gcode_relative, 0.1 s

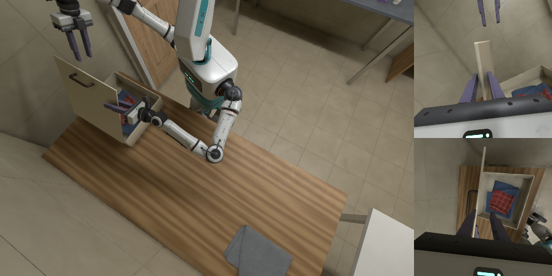R 519 -250 479, 39 15 -91, -85 -33 -42, 41. L 559 -76 347, 54 -84 0, -75 -49 -44, 29. Base. Camera 462 571 1119, -19 -27 -94, -79 62 -1

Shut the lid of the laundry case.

T2 G91 G1 X-7.5 Y-2.8 Z-4.4 A1.0 B-1.8 C0.0 S29.1
